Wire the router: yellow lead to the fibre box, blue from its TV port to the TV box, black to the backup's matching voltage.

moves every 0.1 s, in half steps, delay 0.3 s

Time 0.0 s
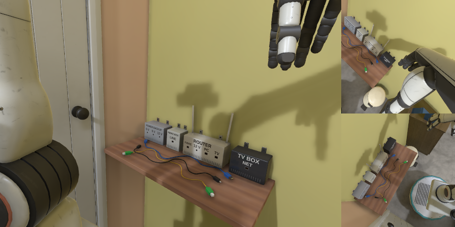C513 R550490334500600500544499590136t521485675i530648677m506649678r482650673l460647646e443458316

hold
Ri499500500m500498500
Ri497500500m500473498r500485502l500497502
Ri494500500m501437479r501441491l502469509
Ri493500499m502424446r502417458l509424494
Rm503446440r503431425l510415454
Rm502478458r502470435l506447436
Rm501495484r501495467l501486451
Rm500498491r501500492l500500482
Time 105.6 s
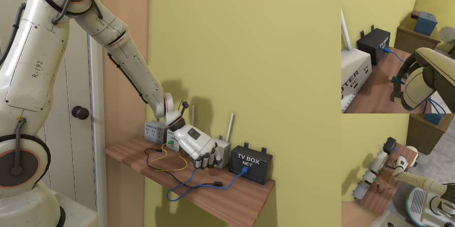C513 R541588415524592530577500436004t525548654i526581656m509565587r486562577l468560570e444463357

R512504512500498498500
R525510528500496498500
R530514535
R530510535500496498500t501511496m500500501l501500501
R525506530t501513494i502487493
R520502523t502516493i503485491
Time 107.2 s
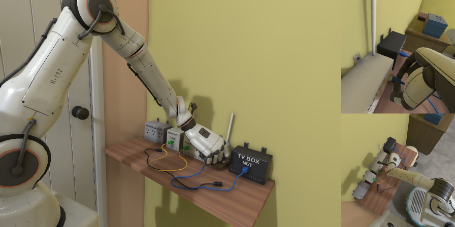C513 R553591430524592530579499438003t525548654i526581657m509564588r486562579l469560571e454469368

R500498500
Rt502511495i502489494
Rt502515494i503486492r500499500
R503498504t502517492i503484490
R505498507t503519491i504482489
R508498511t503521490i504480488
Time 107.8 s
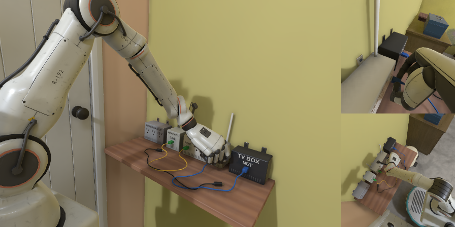C513 R554591431524592530579499438003t525548654i526581657m509564589r486562579l469560572e454470369

R508498513t503522489i504479487
R509498515
R511498516
R511496516
hold
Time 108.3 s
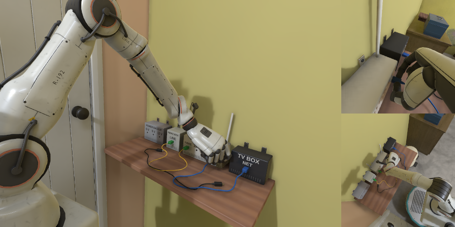C513 R554591432524592530579499438003t525549654i528581656m509564589r486561579l469560572e455471370

hold
R509498517
R509498519
R511498516
hold
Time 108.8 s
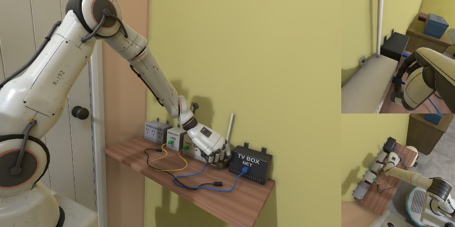C513 R555591432525592530578499438003t524549654i527581656m509564589r486561579l469560572e456471370

R506498509
R501498504
R498498498
R495498497
R495498497
hold
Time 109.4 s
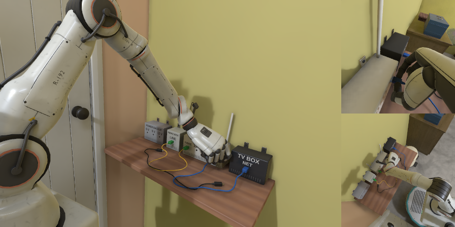C513 R555591432525592531579499438002t524549654i527581656m509564589r486561579l469560572e455471370

hold
hold
hold
R498498502t501522488
R501498504
R503498506
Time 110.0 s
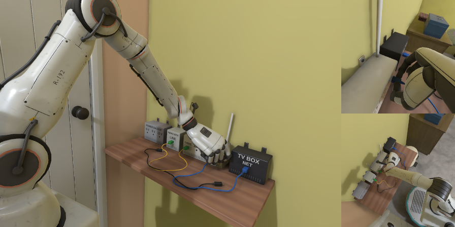C513 R554591432524592530579499438002t525549654i528581656m509564589r486561579l469560572e455470370

R503498508
R503498506
R503498506
hold
hold
R500498502t501511495i501488494
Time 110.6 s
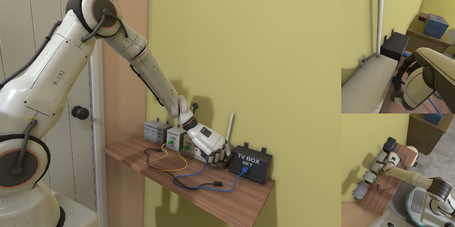C513 R555591432524592530579499438002t524549654i527581656m509564589r486561579l469560572e455471370

R498498500t501500500i500499500
Rt500499500i500501500
Rt500498500i500502500
Rt500498500i500502500
R498496498t500497500i500502500
R492484491t500495500i499507500m500498506r500498505l501498504
R487470482t500497500i498506499m500497510l500498504
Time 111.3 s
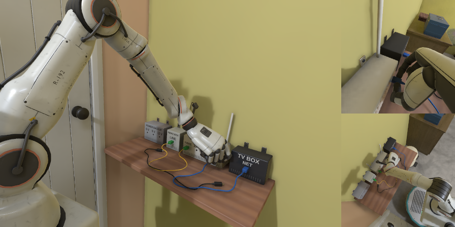C513 R554591432524592530579499438005t524547654i527583657m509564589r486561579l469560572e455471370

R476462470i498504500m500497511r500498510l501497508
R467462459m499500509r500498507l500499505
R465468459t500501500m499501506r499500505l500500504
R472478464r500500503l500500502
R482490477m500500502r500500503l501500502
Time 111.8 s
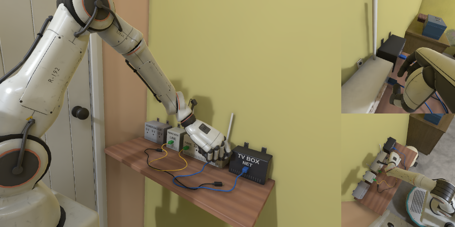C513 R552586429525592531579499439012t524543654i525590656m509561599r486559586l469557577e451467365

Rl501500502
Rr500499502l501500502
hold
R500498498500502500500l500499501
R496496490500506500500l500499501
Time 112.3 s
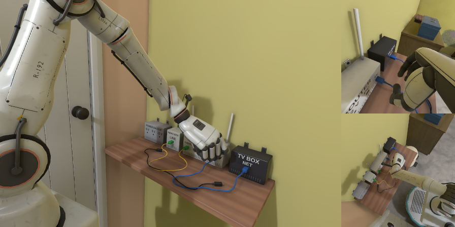C513 R545581422525592531579499439011t524544654i525591657m509561605r486558593l469556582e445463358

R493492483500512500500
R492494477502520502500
R491498471502528502500
R491502469502532502500
R491502469503534504500
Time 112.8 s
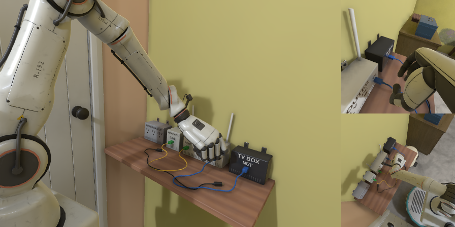C513 R545580420526592529576499435011t524544654i525591657m509561605r486557594l469555584e444463358

R495500472501534504500
R500500476498534502500
R502504477498534500500
R502510477500534500500
R500516478500534500500
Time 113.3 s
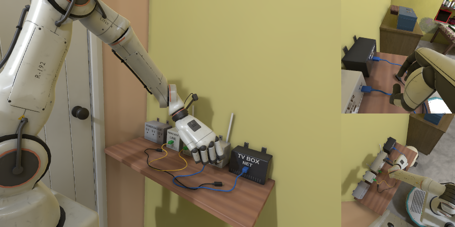C513 R543581412532592524554503416011t524544654i525591657m509561605r486557594l469555584e445464360

R500522478498532502500
R500528478496528503500
R499528480496526501500
R497526482498522498500
R500522486498516500500
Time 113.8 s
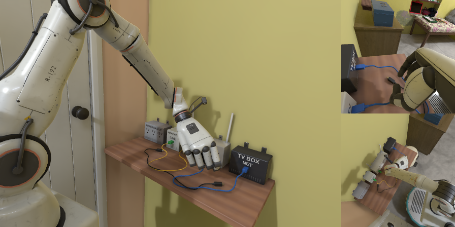C513 R544584406537592512524503403011t524544654i525591657m509561605r486557594l469555584e451467366

R500518488498512500500
R499514492498510500500
R497506494
hold
hold
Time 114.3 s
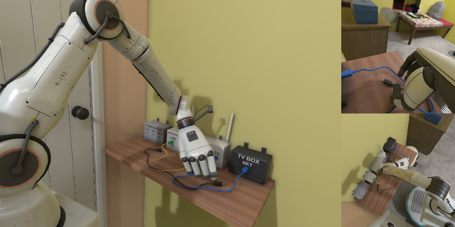C513 R544591401538592503506501400011t524544654i525591657m509561605r486557594l469555584e457472371

hold
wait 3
R514506500502500500500
R526514500
R524524500
R516528501
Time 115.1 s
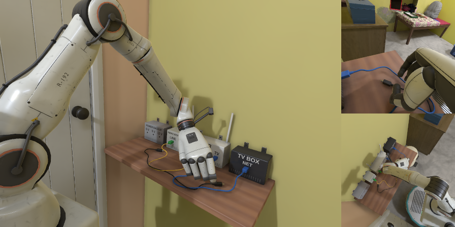C513 R544592400538592502503501400011t524544654i525591657m509561605r486557594l469555584e458473372

R510528498
R508524499
R506516499
R504510499
R502506498
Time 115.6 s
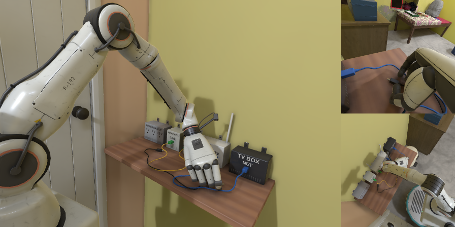C513 R549599401538593502503501400011t524544654i525591657m509561605r486557594l469555584e463477375

hold
Rt500499501i499500501
hold
Rt500501501i500498501
R500502498t500504501i500496501
hold
Rt500504500i501495500
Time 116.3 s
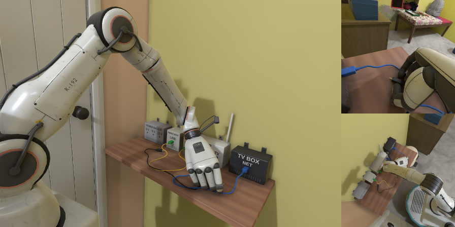C513 R551601401538592503503501400011t524544654i525590656m509561605r486557594l469555584e464478376

R498502498i501495500
Rt500502500
Rt499502500i500495500
Rt499503500i500495500
Rt499499500i499500500
